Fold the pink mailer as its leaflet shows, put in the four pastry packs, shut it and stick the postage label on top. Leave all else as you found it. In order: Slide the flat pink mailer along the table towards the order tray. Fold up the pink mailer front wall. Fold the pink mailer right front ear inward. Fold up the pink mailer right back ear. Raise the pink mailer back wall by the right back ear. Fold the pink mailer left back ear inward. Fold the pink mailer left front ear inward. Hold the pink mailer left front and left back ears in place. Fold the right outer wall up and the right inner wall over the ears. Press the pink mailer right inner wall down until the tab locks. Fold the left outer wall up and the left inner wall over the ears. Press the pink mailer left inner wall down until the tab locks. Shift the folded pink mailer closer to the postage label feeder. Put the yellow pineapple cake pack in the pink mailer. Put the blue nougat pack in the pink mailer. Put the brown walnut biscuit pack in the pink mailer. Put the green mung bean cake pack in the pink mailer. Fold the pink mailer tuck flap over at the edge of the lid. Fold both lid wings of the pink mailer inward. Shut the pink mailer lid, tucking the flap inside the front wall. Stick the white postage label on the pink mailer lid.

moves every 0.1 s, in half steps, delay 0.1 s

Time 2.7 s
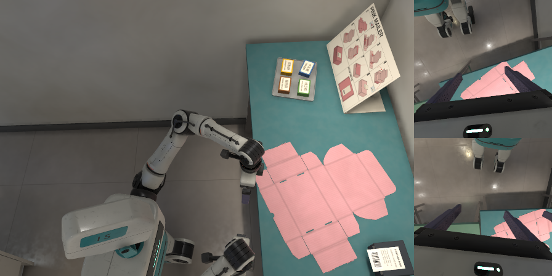C562 R509799289500600500517500598128e454767252 L522813366500600500517500599128e468774410

hold
R500496500 L500496500
R500486500e500486500 L500486500e500486500
R500472500e500470497 L500472500e500472500
R500460500e500460500 L500460500e500460500
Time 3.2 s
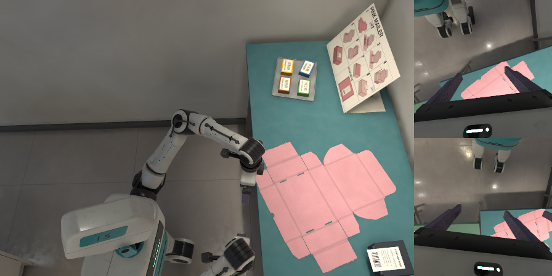C562 R509796289500600500517500598128e454764252 L522809366500600500517500599128e468771410

R500452500e502460507 L500452500e500456497
R500450500e496456513 L500448500e500454494
R500454500e496456510 L500454500e500458497
R500458500e497458503 L500460500e500460500
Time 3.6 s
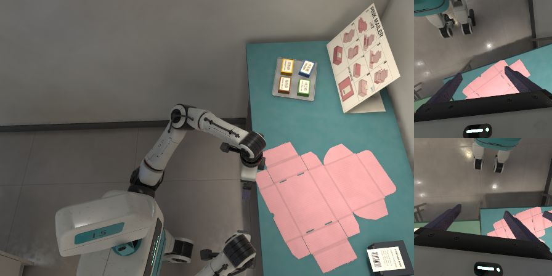C562 R509786289500600500517500598128e454755254 L522799366500600500517500599128e468761409

R500460500e500460500 L500462500e500460500
R500464500e503462494 L500464500e500460503
R500460500e501460499 L500460500e500460500
R500460500e501460499 L500460500e500460500
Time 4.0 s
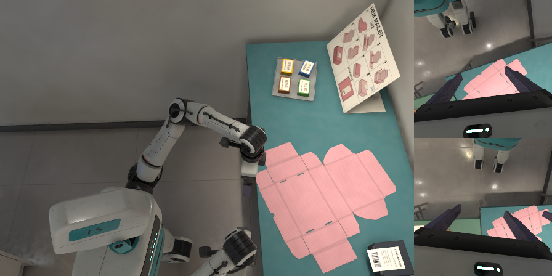C562 R509777289500600500517500598128e454746254 L522790366500600500517500599128e468752409

R500460500e500460500 L500460500e500460500
R500462500e501462499 L500462500e500460500
R500460500e501460499 L500462500e500460500
R500464500e504462493 L500464500e500460503
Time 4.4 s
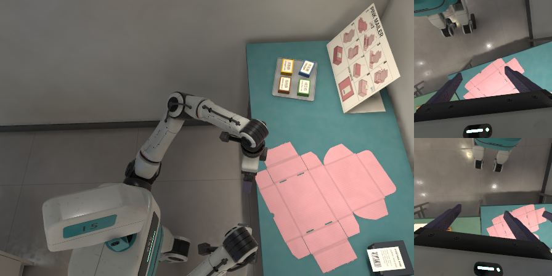C562 R509768289500600500517500598128e454738254 L522782366500600500517500599128e468744409

R500472500e502460486 L500472500e502464507
R500486500e500474489 L500486500e500480506
hold
hold
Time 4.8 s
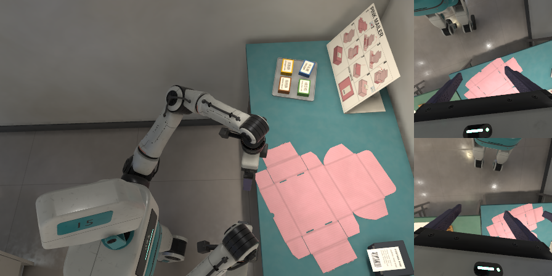C562 R509765289500600500517500598128e454732252 L522778366500600500517500599128e468739410

hold
R500498500
hold
B500500502
B500500507
B500500515
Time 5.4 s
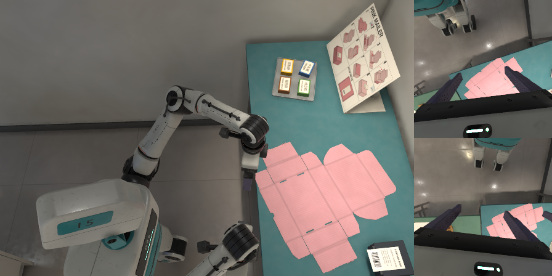C562 R509764290500600500517500599128e455732252 L522778366500600500517500599128e467739410

B500500522
L500500503 B500500529
B500500536
B500500543
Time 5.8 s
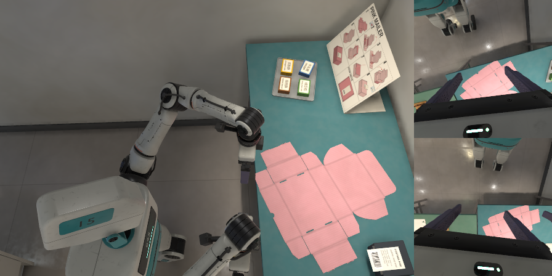C562 R511764298500600500510500600128e460732257 L518778375500600500509500600128e459739416

R500500503 L499500501 B500500550
B500500555
B500500560
B500500565
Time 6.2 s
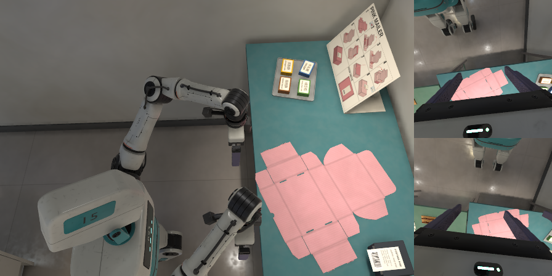C562 R512765315500600500494500600128e469733268 L507778392500600500494500600128e442739424

B500500570
L499498501 B500500574
B500500577
B500500579
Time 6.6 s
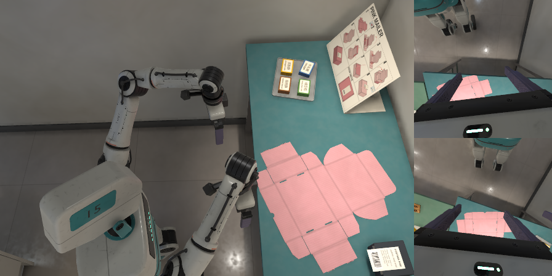C562 R510765339500600500473500596128e478733284 L488778413500600500473500596128e417739430

B500500581
B500500583
R499498501 B500500584
B500500584
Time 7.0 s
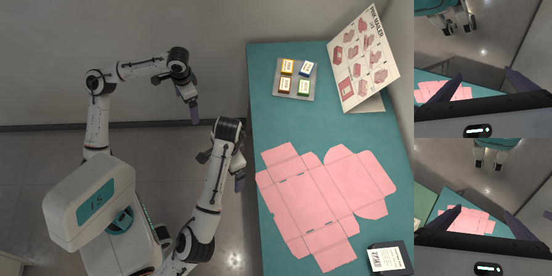C562 R501764365500600500450500587128e483733304 L461778431500600500450500586128e388739430

B500500583
B500500581
B500500580
B500500577
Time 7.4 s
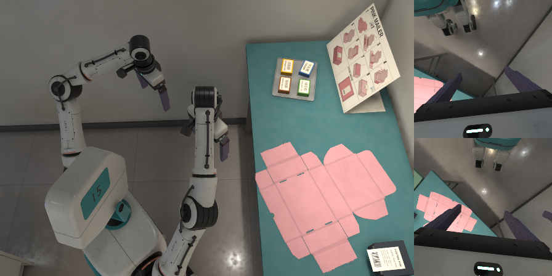C562 R485764388500600500430500571128e483733324 L431778442500600500430500571128e360739423

B500500574
B500500570
B500500566
B500500561
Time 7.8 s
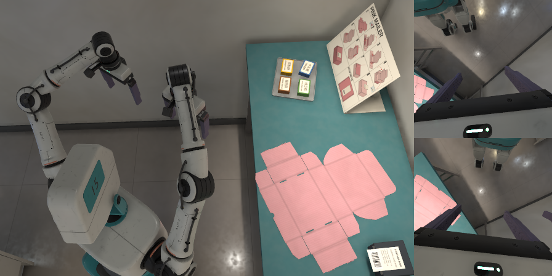C562 R467764404500600500416500554128e480733341 L402778445500600500416500554128e338739411

B500500555
R503500500 B500500549
B500500543
L503500500 B500500537
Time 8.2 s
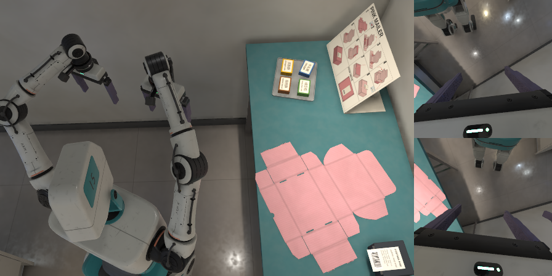C562 R452764413500600500408500540128e475733353 L381778443500600500408500540128e324739400

B500500530
B500500523
R501500499 B500500516
L503500500 B500500508
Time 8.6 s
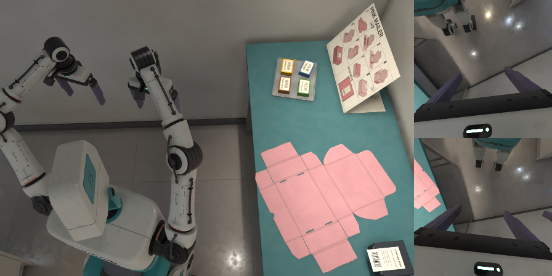C562 R444764417500600500405500532128e472733358 L370778441500600500405500532128e318739394

B502500502
B510500500
B521500500
B532500500
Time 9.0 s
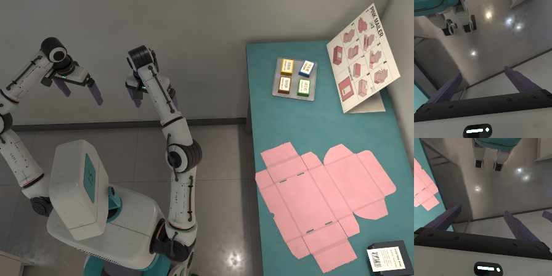C562 R444764421500600501405500531128e474732362 L371777444500600500405500531128e320739398

R503504506 B541500500
L500502503 B549500499
B556500499
B562500500
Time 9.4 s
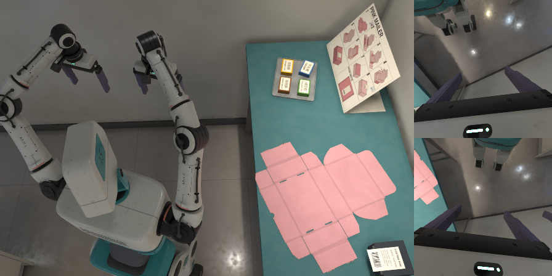C562 R450764437500600500405500531128e480732381 L376777461500600500405500531128e326739418

B565500500
B567500499
B567500499
B565500500
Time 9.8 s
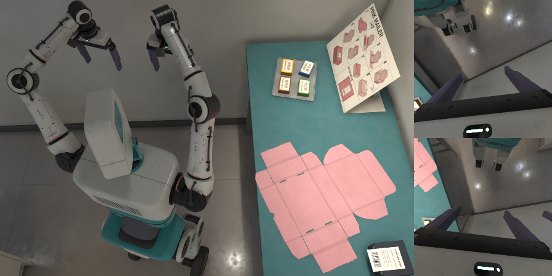C562 R459764465500600500405500531128e490732409 L386778488500600500405500531128e335739445

B561500500
B556500500
B549500499
B541500499
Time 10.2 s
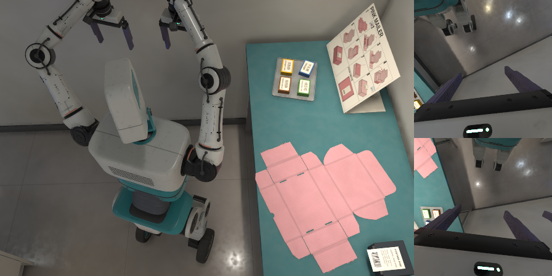C562 R468765492500600500405500531128e497732432 L395778516500600500405500531128e343739469

B532500500
B522500500
B510500500
B502500498
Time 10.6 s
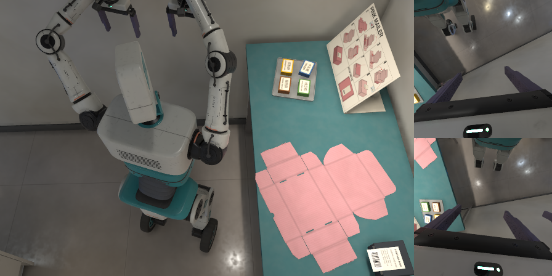C562 R472765502500600500405500532128e501732442 L398778526500600500405500531128e347739479

B499500492
B500500483
B500500475
L503500503 B501500467
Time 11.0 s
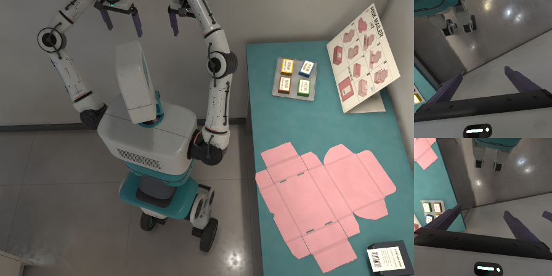C562 R475764500500600500406500535128e502732438 L402778526500600500406500535128e350739482

B501500459
R501498499 L501500499 B500500452
R503500500 B500500446
L501500499 B500500440
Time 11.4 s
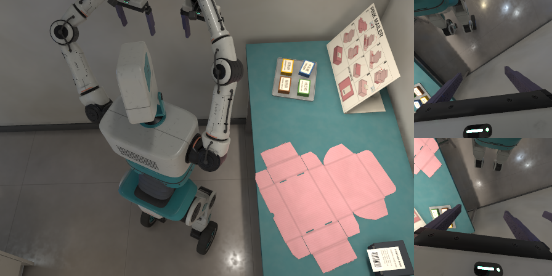C562 R490764492500600500413500549128e507732428 L422778529500600500413500548128e363739493

B500500434
B500500429
R501500499 B500500425
B500500422
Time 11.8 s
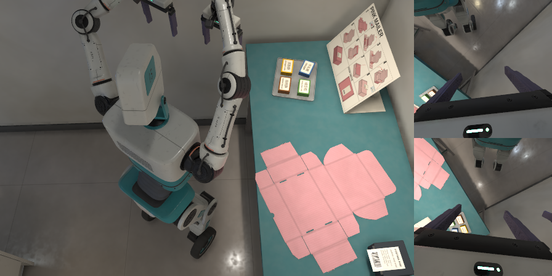C562 R506764480500600500423500564128e512732411 L446778528500600500423500564128e384739505

L503500500 B500500419
B500500418
B500500418
B500500418
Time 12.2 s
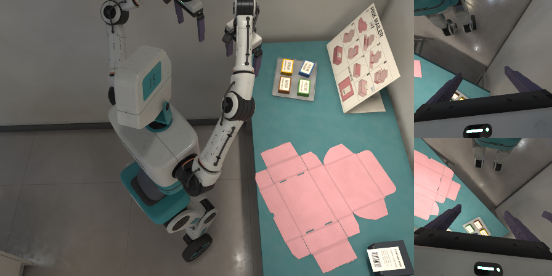C562 R523764459500600500441500581128e512732390 L477778520500600500441500580128e412739513

B500500418
B500500420
B500500423
B500500427
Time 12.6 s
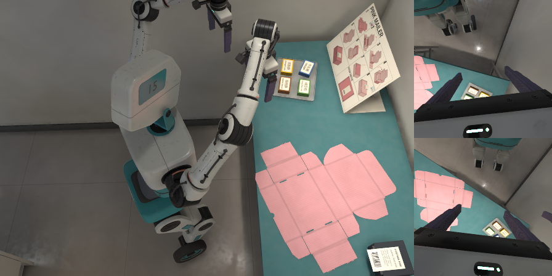C562 R535764434500600500462500593128e507732371 L505778505500600500462500593128e440739514

L499500501 B500500431
B500500436
B500500442
B500500449
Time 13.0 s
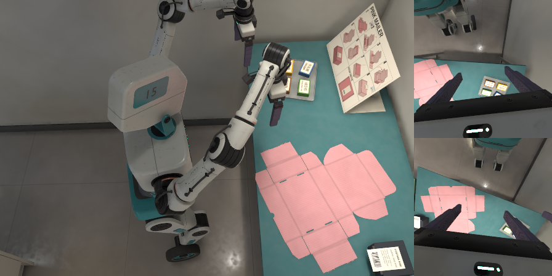C562 R540764412500600500482500598128e500732356 L525778488500600500482500598128e462739510

R499500501 L499500501 B500500456
B500500462
L499500501 B500500470
B500500478
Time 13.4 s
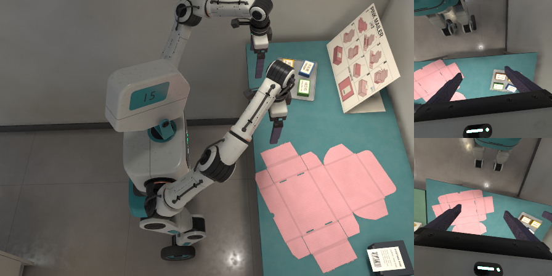C562 R540764398500600500495500600128e495732348 L536778475500600500495500600128e474739506

R500500503 L499500501 B500500487
B500500495
hold
L499500501
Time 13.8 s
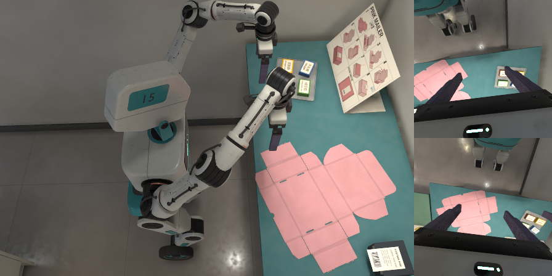C562 R540764395500600500498500600128e493732347 L538778472500600500498500600128e477739505

hold
hold
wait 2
L499498504
L496494510500496497500
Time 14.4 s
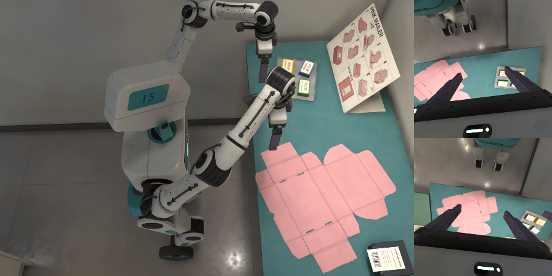C562 R540764395500600500498500600128e494732347 L538778472500600500498500600128e476739505

L494490516498494496500
L491486522498492496500
L488484527500490494500
L486482533498490493500e465496517
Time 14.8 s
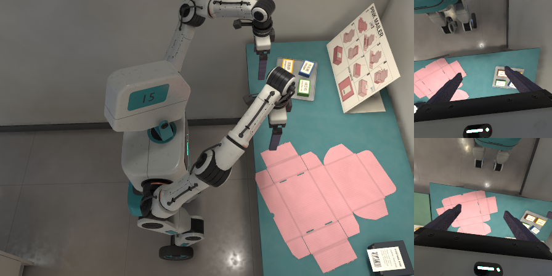C562 R540764395500600500498500600128e494732347 L536775476503600499493501600128e472739508

L482478538497488492500e458496521
L478476542495486490500e456502524
L474478546495484490500e453506527
L471480549494482489500e450510530
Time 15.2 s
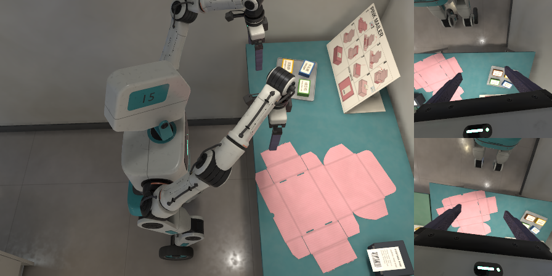C562 R540765395500600500498500600128e494733347 L532771484510599497484504599128e463739513

L468480549492482488500e448516533
L465482549490482488500e445522533
L462486550488482489500e445526533
L461492548487482488500e446532535
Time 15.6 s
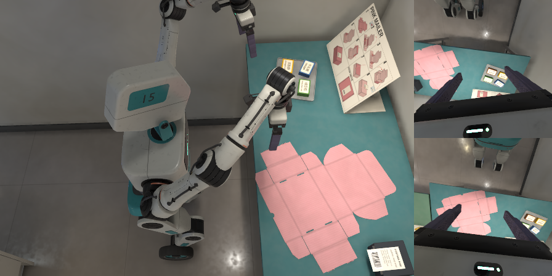C562 R540764395500600500498500600128e494733347 L524767495520598492471513595128e450744521

L462496547487484488500e446540535
L463500540484486488500e452548534
L466506534481488488500e459554533
L469512528480488489500e463560531
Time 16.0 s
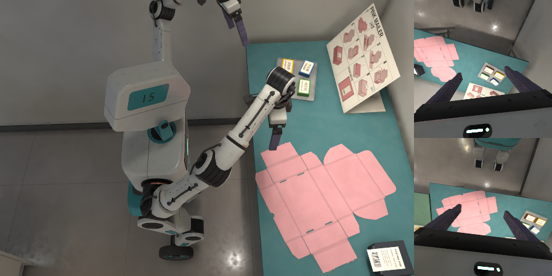C562 R540764395500600500498500600128e494732347 L516766504531594484462528588128e440755529

L474514519480490489500e471564528
L479516511480494489500e481568526
L486518501478498488500e491574524
L493516490478502488500e501570520
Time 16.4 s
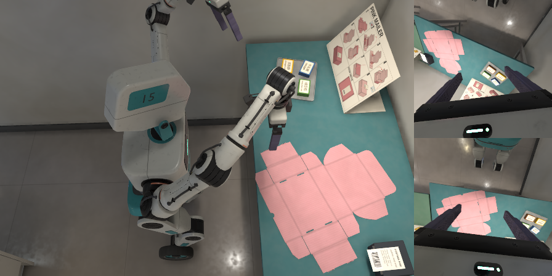C562 R540764395500600500498500600128e494732347 L511769508541587472460545580128e435771535

L498514482481506488500e515570516
L502512472483508489500e526566513
L507508463484508491500e534558507
L511500461485506489500e540548504
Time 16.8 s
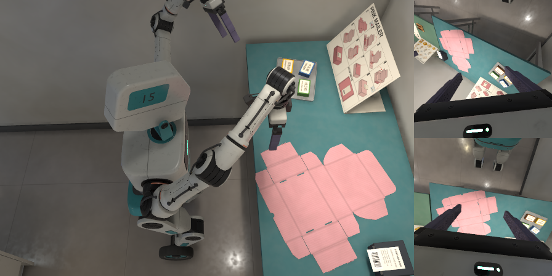C562 R540764395500600500498500600128e494733347 L511772503547577458469560574128e441785538

Re499498501 L514492470487502491500e543538501
L516482482487494493500e541524497
Re500498497 L525480488487486499500e547514497
L543496483486482506500e558514493
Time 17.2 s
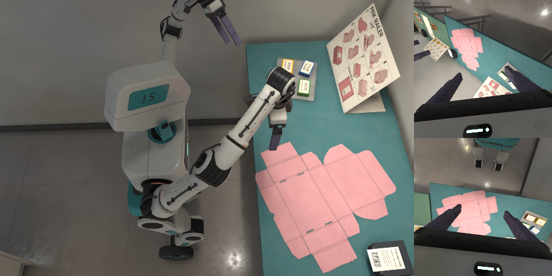C562 R540764395500600500498500600128e493732347 L514770498553570451471568567128e450791537

L568524462488486516500e573516489
Re500504503 L585556434491496524500e584516480
L584576412497502527500e587518474
L571584400500504527500e584518468
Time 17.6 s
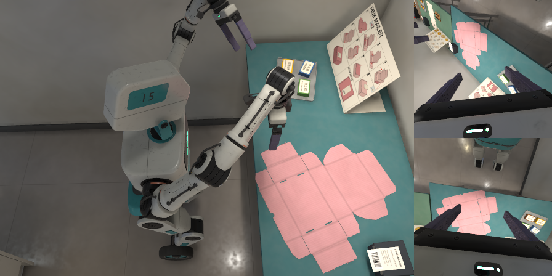C562 R540765395500600500498500600128e493732347 L531780484544574449455567560128e467795533

L557586394504506525500e575514466
L544584394507508522500e569510463
L531582395508508521500e561510464
L520578399511508518500e557506462
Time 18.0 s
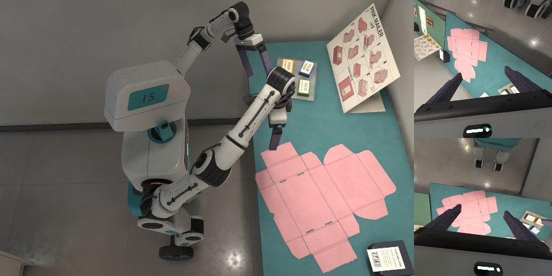C562 R540764395500600500498500600128e493732347 L542798462527583451447555565128e483797525

L512574405512508514500e552506461
L505570412513508512500e548506460
Re500502500 L500564421512506511500e544502461
L494558429512506508500e537500466
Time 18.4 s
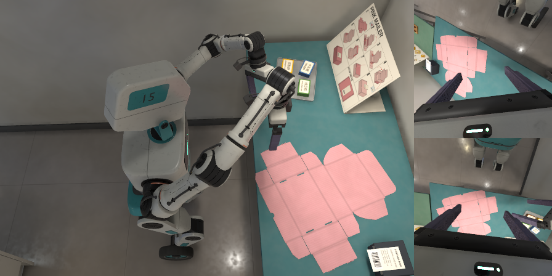C562 R540764395500600500498500600128e493732347 L544811444516589458446544572128e495797516

Re500506503 L491552440512506505500e534500466
L489544447510506504500e530498465
L488540454510506504500e524500471
L489536462509506502500e520498475
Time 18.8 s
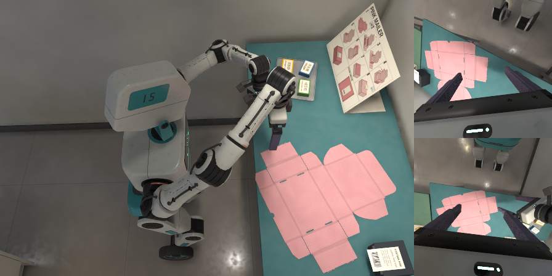C562 R540764395500600500498500600128e494732347 L542822431511593465448535578128e502797509

L490528469507504501500e516498480
L491520478504502501500e511498485
L492516485504502501500e508500488
L497510492e504500496
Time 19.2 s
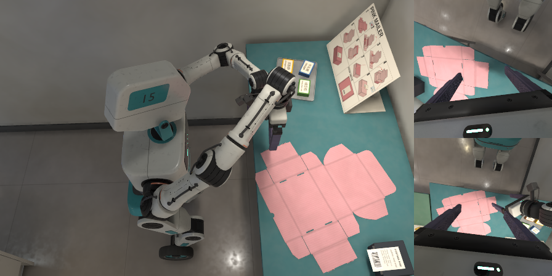C562 R540764395500600500498500600128e494732347 L540828425508595470449530581128e504797505

hold
hold
hold
L500500500
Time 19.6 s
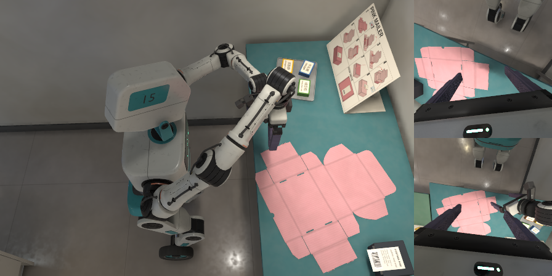C562 R540764395500600500498500600128e493733348 L539829424508595471450529581128e505797505

R501502499500500500479 L500502500500500500494
R509516487500498497500 L504504496501500499500
R522536471500496494465 L508508491506502497488
R536560452502494491500e508500418 L515514484510502493500
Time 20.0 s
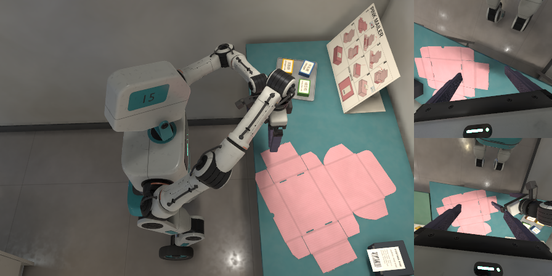C562 R542768392502600500497500600111e494733343 L540830424509596472450528582116e506797504

R547576440504492487469e508508403 L522520477512502490495
R550584434504490487500e508518403 L527528471517502488500
R550586432504490487486e508528412 L531532469519502485494
R551586433504490487500e505532418 L533532468521504484500
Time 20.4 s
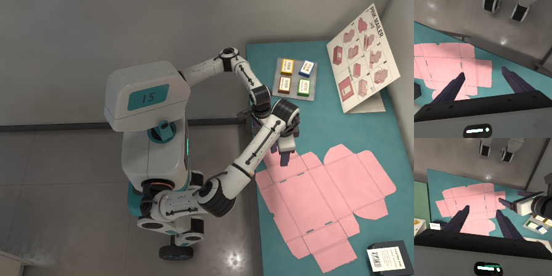C562 R553786378511599503490498599066e496737322 L546835418517597484454522586105e511795495

R551584433502490486487e504536425 L533532468519504485494
R551584433502490486500e502538431 L533530468519502485500
R551586433502490486486 L531532469521502484495
R551586433502490486500 L533532468521504484500
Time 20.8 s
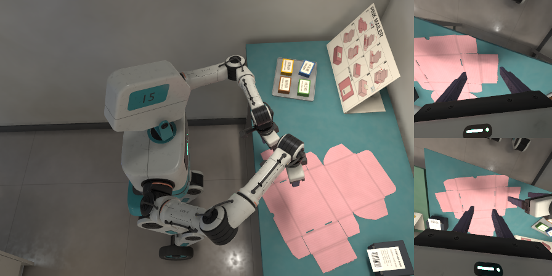C562 R564805364521597506482497598039e497745307 L553843411528596499458513590094e516794483

R551584433501490487487 L531532466519504485496
R551584433501490487500e498546449 L530532468518504484500
R550584434502490486486e495546452 L531532469518502484500
R550584434502490486500e494550456 L526530475516502485500
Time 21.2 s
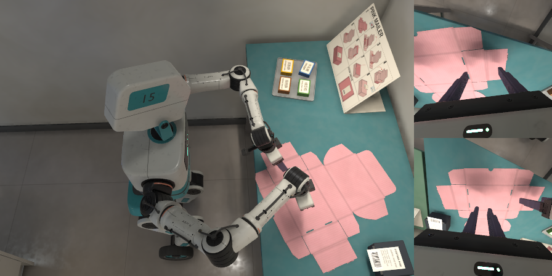C562 R576823349530595510474498597012e497756295 L560850404538592512461505592090e519794469

R551584433502490486488e496554461 L519526479514502488500
R551584433502490486500e497554465 L512524487508502494500
R550582434502490486500e499556469 L507524493
R547582437502492486500e500552476 L504524496
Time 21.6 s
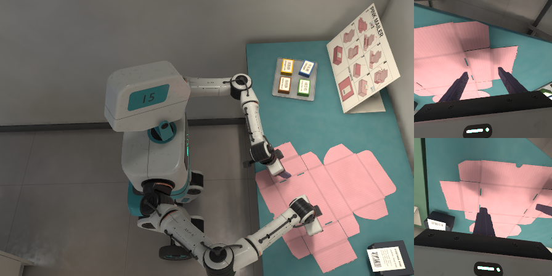C562 R587842335538591515466499594000e497768288 L563855401543588518462500593090e519796463

R543580445504492487500e501550482 L503524497
R530568462502494491500 L501522499
R515554481 L500522500
R504544496 L499520501
